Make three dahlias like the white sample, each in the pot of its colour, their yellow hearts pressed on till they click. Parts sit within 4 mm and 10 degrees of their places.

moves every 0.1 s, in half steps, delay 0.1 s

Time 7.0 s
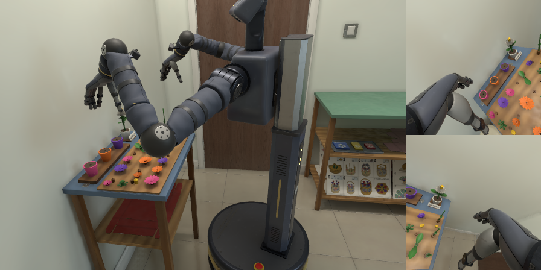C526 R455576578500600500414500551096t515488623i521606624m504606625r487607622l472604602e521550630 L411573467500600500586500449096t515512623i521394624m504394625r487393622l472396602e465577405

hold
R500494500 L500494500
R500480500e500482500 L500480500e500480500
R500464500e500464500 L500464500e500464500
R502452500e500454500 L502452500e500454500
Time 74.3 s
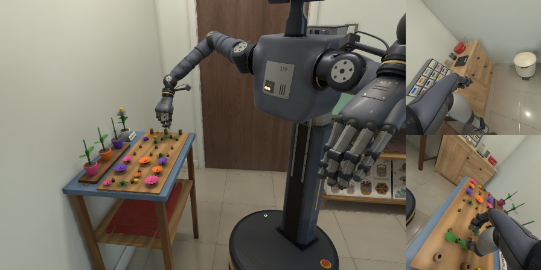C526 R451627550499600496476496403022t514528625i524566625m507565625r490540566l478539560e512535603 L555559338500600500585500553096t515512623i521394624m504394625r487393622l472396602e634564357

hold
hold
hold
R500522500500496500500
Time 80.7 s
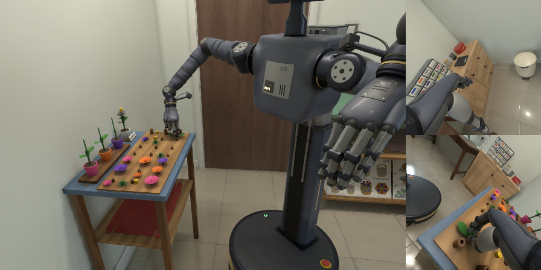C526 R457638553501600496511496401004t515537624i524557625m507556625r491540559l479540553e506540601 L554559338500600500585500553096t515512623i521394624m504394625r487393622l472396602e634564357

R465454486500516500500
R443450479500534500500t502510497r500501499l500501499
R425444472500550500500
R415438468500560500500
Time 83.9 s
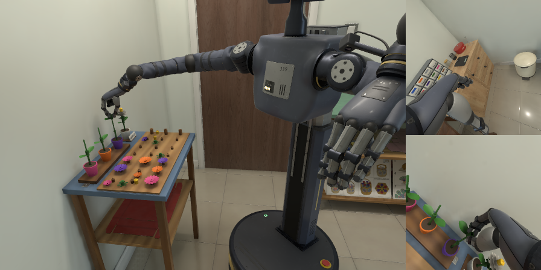C526 R389604527486599501401486495004t516537625i524556625m506555625r490543556l478542551e481558581 L555558338500600500585500553096t515512623i521394624m504394625r487393622l472396602e634564357

R502554501
R501554504
R499544504
R500532502
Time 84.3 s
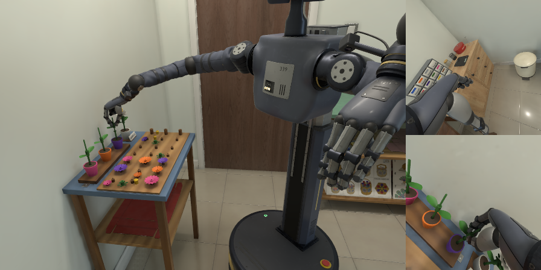C526 R390614527486599501401486495004t516537625i524556625m506555625r490543556l478542551e482561581 L555559338500600500585500553096t515512623i521394624m504394625r487393622l472396602e634564357

R502518500
hold
hold
Rt500505498i499497499m500498499
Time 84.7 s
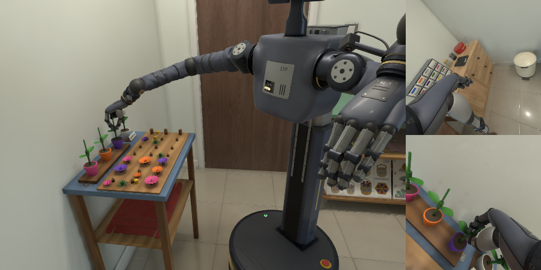C526 R390617527486599501401486495004t516537625i524556625m506555625r490543556l478542551e482562581 L555559338500600500585500553096t515512623i521394624m504394625r487393622l472396602e634564357

Rt500502500i500499500m500499500
Rt500499500i500501500m500501500
Rt500498500i500502500m500502500
Rt500497500i500503500m500504500
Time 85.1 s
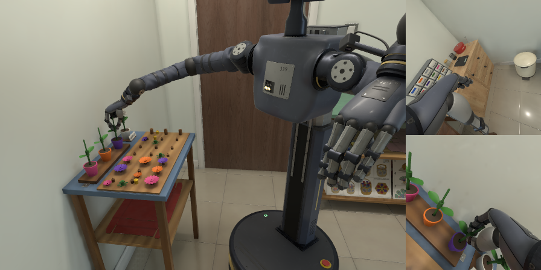C526 R390617527486599501401486495007t516535625i524558625m506557625r490543556l478542551e482562581 L555559338500600500585500553096t515512623i521394624m504394625r487393622l472396602e634564357

Rt500497500i500503500m500504500
Ri500503500
Rt500498500
R500500500t500499500m500501500r500500503l500499504
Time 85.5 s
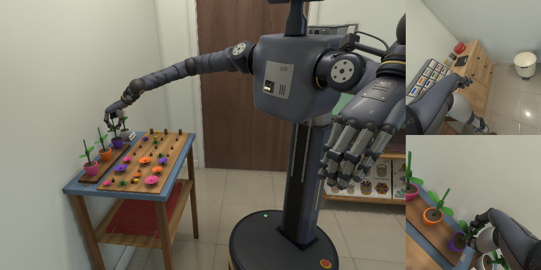C526 R390617527486599501401486495013t516532625i524561625m506560625r490543556l478542551e482562581 L555559338500600500585500553096t515512623i521394624m504394625r487393622l472396602e634564357

Rr500498506l500499503
Rr500499503l501498506
Rt499500500r500497504
Rr500499505l501499504
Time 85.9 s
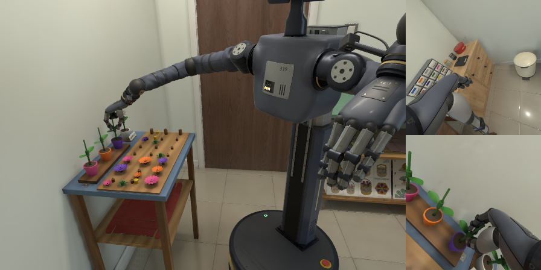C526 R390617527486599501401486495014t515532625i524561625m506561625r490541561l479539557e482562581 L555559338500600500585500553096t515512623i521394624m504394625r487393622l472396602e634564357

R500496500l500500502
R500474500m501500500r500500502
R500450500r500500501
R500432500
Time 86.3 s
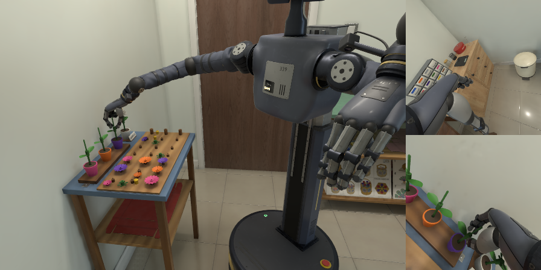C526 R390612527486599501401486495014t515532625i524561625m507561625r490540566l479539559e482560581 L554559338500600500585500553096t515512623i521394624m504394625r487393622l472396602e634564357

R500426500
R504424491
R510428473500500498500t500497500i500504500m500504500
R519440444t500496500m500505500
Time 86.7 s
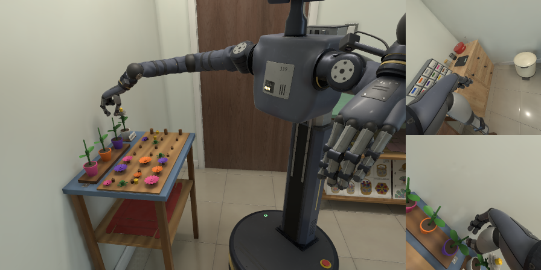C526 R391596525486599501401486495016t515531625i524562625m507562625r490540566l479539559e481558581 L555558338500600500585500553096t515512623i521394624m504394625r487393622l472396602e634564357

R526456417499498496500
R531488403
R532518401501500496500e469522450
R533542405
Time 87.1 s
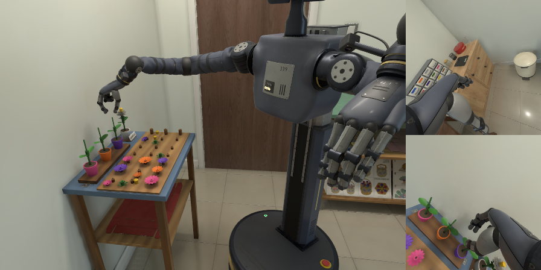C526 R397592505489599500401489494023t515528625i524565625m507566625r490540566l479539559e474561572 L555559338500600500585500553096t515512623i521394624m504394625r487393622l472396602e634564357

R531554410499500496500
R531562412499500496500
R531562412499500496500
R531562410501500496500
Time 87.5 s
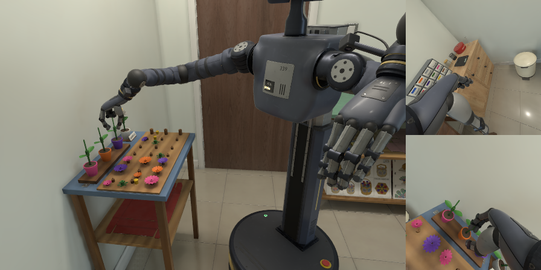C526 R404605486491600500401491494023t515528625i524565625m507566625r490540566l479539559e470570559 L555559338500600500585500553096t515512623i521394624m504394625r487393622l472396602e634564357

R531560410
R531560412499500496500e488534431
R531558412499500496500e492532430
R528556416e496530429
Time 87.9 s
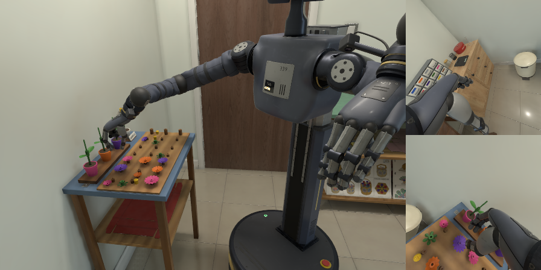C526 R411618467494600500400494494023t515528625i524565625m507566625r490540566l479539559e467577544 L555559338500600500585500553096t515512623i521394624m504394625r487393622l472396602e634564357

R528552423500500498500
R521542439500500498500
R516528457500500498500
R509514479
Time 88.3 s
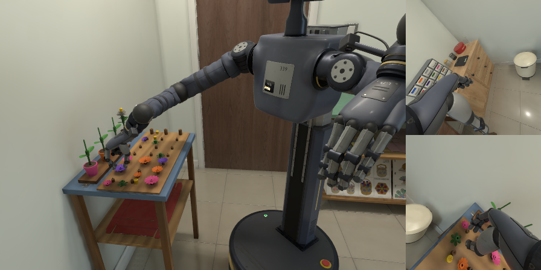C526 R416627453496600500400496495023t515528625i524565625m507566625r490540566l479539559e468583532 L555559338500600500585500553096t515512623i521394624m504394625r487393622l472396602e634564357

hold
hold
R498500500
hold
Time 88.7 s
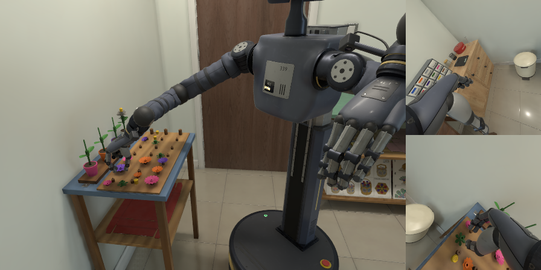C526 R416627452496600500400496495023t515528625i524565625m507566625r490540566l479539559e468583531 L555559338500600500585500553096t515512623i521394624m504394625r487393622l472396602e634564357

R500500500
hold
hold
R498522500
R498542500
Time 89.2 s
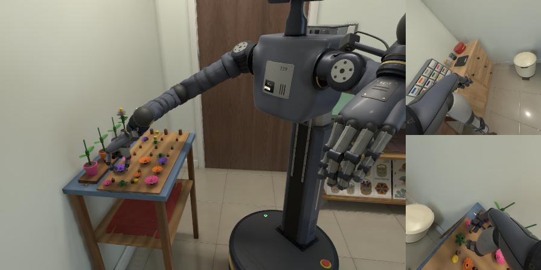C526 R416629452496600500400496495023t515528625i524565625m507566625r490540566l479539559e468584531 L555559338500600500585500553096t515512623i521394624m504394625r487393622l472396602e634564357

R500548500
R498542500
R498538500
R500532500
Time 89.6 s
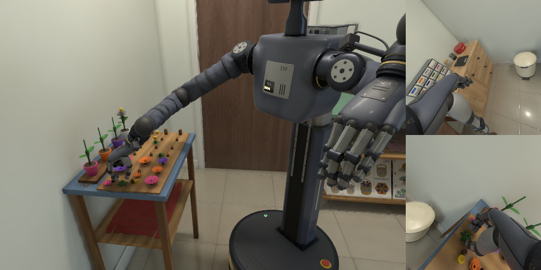C526 R415638452496600500400496494023t515528625i524565625m507566625r490540566l479539559e470587530 L555559338500600500585500553096t515512623i521394624m504394625r487393622l472396602e634564357

R500520500
hold
hold
Rt500507500i499496500m500496500
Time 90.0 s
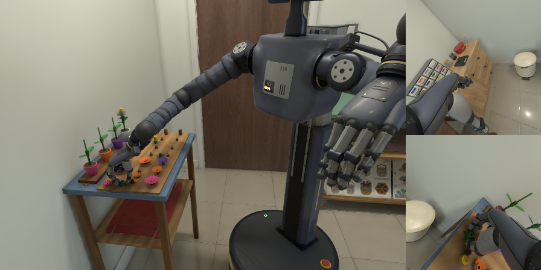C526 R415641452496600500400496494023t515528625i524565625m507566625r490540566l479539559e471588530 L555559338500600500585500553096t515512623i521394624m504394625r487393622l472396602e634564357

Ri499495500m500495500
Rt500507500i500495500m500495500
Rt500506500i500495500m500495500
Rt500502499i500499500m500499500
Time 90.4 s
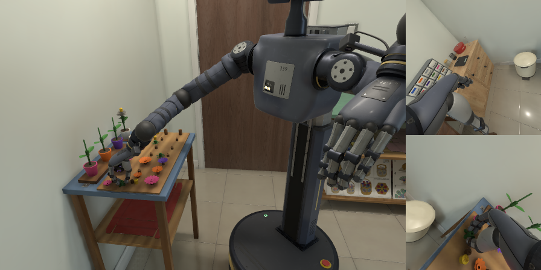C526 R415641452496600500400496494012t515534625i524560626m507561626r490540566l479539559e471588530 L555559338500600500585500553096t515512623i521394624m504394625r487393622l472396602e634564357

Rt501507498i499498499m499498499r500500499
Rt501511496i499496498m499497498r500500497l500500498
Rt501511497i499495499m500495498l501500497
Rt501507498m500496499r500500497
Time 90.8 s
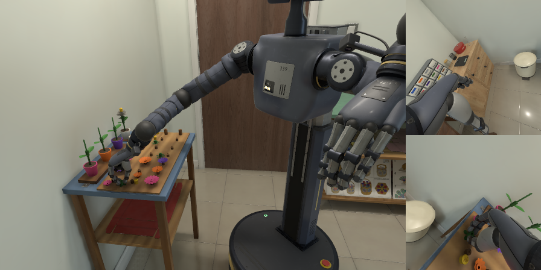C526 R415641452496600500400496494006t515539624i523560625m506559625r490540564l479539558e471588530 L555559338500600500585500553096t515512623i521394624m504394625r487393622l472396602e634564357

Rr500500497l501501497
Rr500500497
Rr500500497l500500498
Rr500500497l500500498
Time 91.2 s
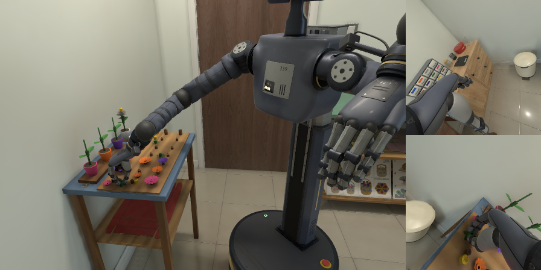C526 R415641452496600500400496495005t515538624i523559626m506559625r491540560l479540554e471588530 L555559338500600500585500553096t515512623i521394624m504394625r487393622l472396602e634564357

R500496500
R500478502e491486504
R499456502r499501499l500501499
R490446509
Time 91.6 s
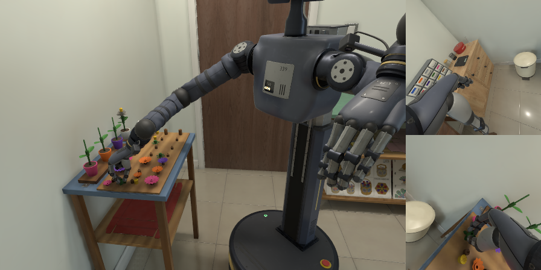C526 R415636452496600500400496494005t515538624i523559626m506559625r490540558l479540553e469586531 L555559338500600500585500553096t515512623i521394624m504394625r487393622l472396602e634564357

R481440515500502498500
R471426524500504498500r500501499l500501499
R461412533500506500500
R456402538500506500500
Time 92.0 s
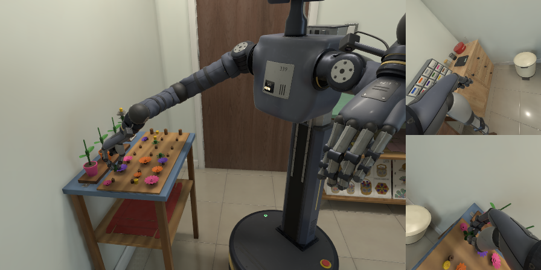C526 R409621457496600500400496497005t515538624i523559626m506559625r490542557l478542552e466580534 L555559338500600500585500553096t515512623i521394624m504394625r487393622l472396602e634564357

R454398539500506500500e481448513
R446402541500506500500
R435412544502506500500
R422430543502506500500
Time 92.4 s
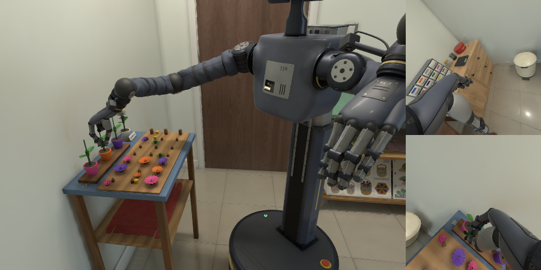C526 R397600466496600500400496502005t515538624i523559626m506559625r490542557l478542551e463569535 L555559338500600500585500553096t515512623i521394624m504394625r487393622l472396602e634564357

R415450540500506500500
R425472531500506500500i499495498r500501499
R444488523t501507498i499494498
R469498510t501509497m500496498
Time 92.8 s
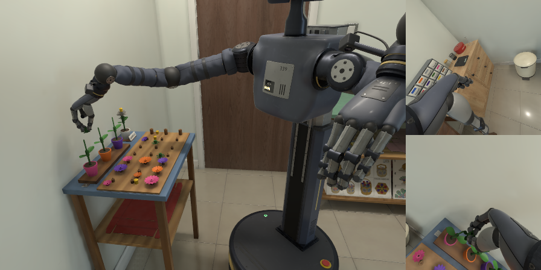C526 R382593473497600500400497506005t515538624i523559625m506558625r490542556l478542551e461563531 L554559338500600500585500553096t515512623i521394624m504394625r487393622l472396602e634564357

R490500502i499494498
Rt501508497i499495498r500501500
Rt501506498m500497499
Ri500496498
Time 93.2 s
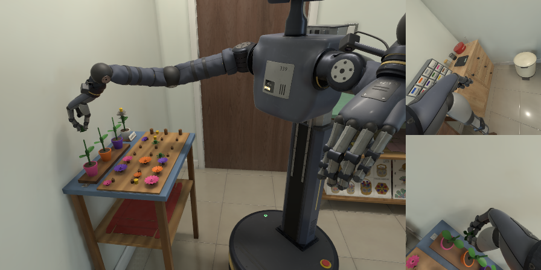C526 R381593473497600500400497505005t514538624i523558625m506558625r490543556l478542551e461563530 L555559338500600500585500553096t515512623i521394624m504394625r487393622l472396602e634564357

hold
hold
R501514487492522500500
R503526479486540502500
